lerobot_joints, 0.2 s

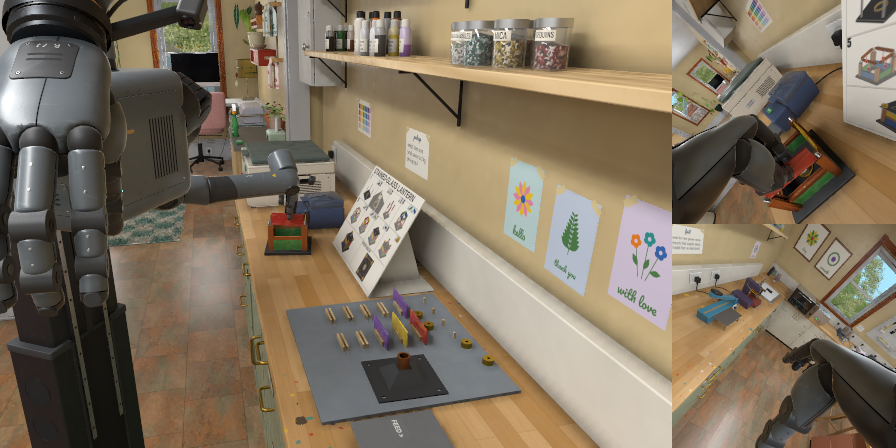R joints 62 114 -44 97 -100 91 -117, 479 -500 530, -1 0 -100, 50 -87 -1, 96, tips 17 -13 122, 29 106 123, 6 107 125, -18 107 121. L joints -36 20 45 102 1 -74 65, 67 728 134, -9 4 -100, 28 -96 -6, 0, tips 17 -39 123, 24 -53 124, 6 -52 124, -13 -42 57. Torso joints 848. Base. Camera 740 -762 660, -31 89 -32, 94 33 0
{"right_j1.pos": 61.9, "right_j2.pos": 113.8, "right_j3.pos": -43.7, "right_j4.pos": 97.3, "right_j5.pos": -100.3, "right_j6.pos": 90.8, "right_j7.pos": -117.2, "right_grip.pos": 100, "right_thumb_x.pos": 16.9, "right_thumb_y.pos": -12.7, "right_thumb_z.pos": 121.9, "right_index_x.pos": 29.1, "right_index_y.pos": 106.0, "right_index_z.pos": 123.5, "right_middle_x.pos": 5.6, "right_middle_y.pos": 107.0, "right_middle_z.pos": 124.6, "right_ring_x.pos": -18.0, "right_ring_y.pos": 106.8, "right_ring_z.pos": 121.1, "left_j1.pos": -35.9, "left_j2.pos": 19.7, "left_j3.pos": 44.6, "left_j4.pos": 101.7, "left_j5.pos": 0.6, "left_j6.pos": -74.2, "left_j7.pos": 65.2, "left_grip.pos": 0, "left_thumb_x.pos": 16.6, "left_thumb_y.pos": -38.8, "left_thumb_z.pos": 122.7, "left_index_x.pos": 24.1, "left_index_y.pos": -53.3, "left_index_z.pos": 124.0, "left_middle_x.pos": 5.6, "left_middle_y.pos": -51.9, "left_middle_z.pos": 124.3, "left_ring_x.pos": -13.5, "left_ring_y.pos": -42.1, "left_ring_z.pos": 57.3, "t1.pos": 848.4, "forward.pos": 0.0, "left.pos": 0.0, "turn_left.pos": 0.0}

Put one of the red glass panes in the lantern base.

{"right_j1.pos": 61.9, "right_j2.pos": 113.8, "right_j3.pos": -43.7, "right_j4.pos": 97.3, "right_j5.pos": -100.3, "right_j6.pos": 90.8, "right_j7.pos": -117.2, "right_grip.pos": 100, "right_thumb_x.pos": 16.8, "right_thumb_y.pos": -12.7, "right_thumb_z.pos": 121.9, "right_index_x.pos": 29.1, "right_index_y.pos": 105.9, "right_index_z.pos": 123.5, "right_middle_x.pos": 5.6, "right_middle_y.pos": 107.0, "right_middle_z.pos": 124.6, "right_ring_x.pos": -18.0, "right_ring_y.pos": 106.8, "right_ring_z.pos": 121.1, "left_j1.pos": -35.8, "left_j2.pos": 19.4, "left_j3.pos": 44.8, "left_j4.pos": 101.4, "left_j5.pos": 1.1, "left_j6.pos": -73.4, "left_j7.pos": 65.2, "left_grip.pos": 0, "left_thumb_x.pos": 19.5, "left_thumb_y.pos": -58.9, "left_thumb_z.pos": 114.4, "left_index_x.pos": 23.0, "left_index_y.pos": -43.9, "left_index_z.pos": 120.0, "left_middle_x.pos": 5.6, "left_middle_y.pos": -41.8, "left_middle_z.pos": 119.0, "left_ring_x.pos": -13.2, "left_ring_y.pos": -41.3, "left_ring_z.pos": 57.7, "t1.pos": 848.4, "forward.pos": 0.0, "left.pos": 0.1, "turn_left.pos": 0.0}
